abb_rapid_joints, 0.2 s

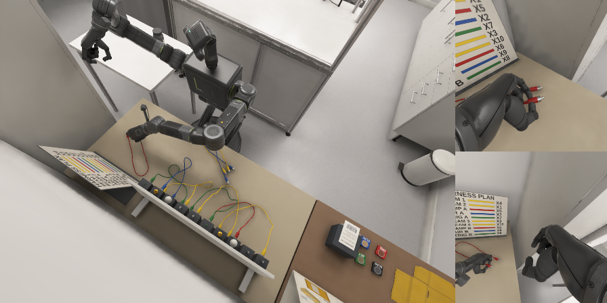R joints 155 60 -87 97 -88 111 -107, 425 -336 402, 16 23 -96, 82 -57 0, 13, tips 17 27 106, 17 66 108, 6 44 74, -10 40 66, -21 39 59. L joints 105 4 -101 86 -106 35 -104, 495 -218 37, -25 -47 -85, -88 47 0, 2, tips 18 -34 106, 19 -57 108, 6 -45 63, -10 -43 56, -22 -42 51. Torso joints 173. Base. Camera 819 459 1105, -42 -15 -89, -51 86 9
T_ROB_R: MoveAbsJ [154.9,59.8,-86.9,97.2,-87.7,111.1,-106.8], vmax, fine, tool0;
T_ROB_R: g_MoveTo 12.7;
T_ROB_R: Set_thumb [17.4,27.2,106.1];
T_ROB_R: Set_index [17.3,66.3,108.0];
T_ROB_R: Set_middle [6.2,43.6,74.3];
T_ROB_R: Set_ring [-10.3,40.2,65.8];
T_ROB_R: Set_little [-21.4,39.1,59.4];
T_ROB_L: MoveAbsJ [105.4,4.1,-101.3,85.7,-105.8,35.3,-104.0], vmax, fine, tool0;
T_ROB_L: g_MoveTo 2.0;
T_ROB_L: Set_thumb [17.8,-34.0,106.2];
T_ROB_L: Set_index [19.0,-57.3,108.0];
T_ROB_L: Set_middle [6.2,-44.8,62.7];
T_ROB_L: Set_ring [-10.4,-43.2,55.5];
T_ROB_L: Set_little [-22.2,-42.2,50.9];
Set_torso [173.0];
Set_base [0.0,0.0,0.0];

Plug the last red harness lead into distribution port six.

T_ROB_R: MoveAbsJ [154.9,59.8,-86.9,97.2,-87.7,111.2,-106.7], vmax, fine, tool0;
T_ROB_R: g_MoveTo 12.5;
T_ROB_R: Set_thumb [17.5,26.8,105.9];
T_ROB_R: Set_index [17.1,65.9,107.9];
T_ROB_R: Set_middle [6.2,44.0,73.8];
T_ROB_R: Set_ring [-10.4,40.1,65.7];
T_ROB_R: Set_little [-21.1,39.1,59.4];
T_ROB_L: MoveAbsJ [108.8,10.1,-100.8,96.7,-114.8,41.8,-86.8], vmax, fine, tool0;
T_ROB_L: g_MoveTo 0.4;
T_ROB_L: Set_thumb [18.1,-42.2,102.1];
T_ROB_L: Set_index [20.4,-48.3,102.9];
T_ROB_L: Set_middle [6.3,-44.3,63.0];
T_ROB_L: Set_ring [-10.2,-42.7,55.5];
T_ROB_L: Set_little [-21.8,-42.2,51.0];
Set_base [0.1,0.0,0.0];
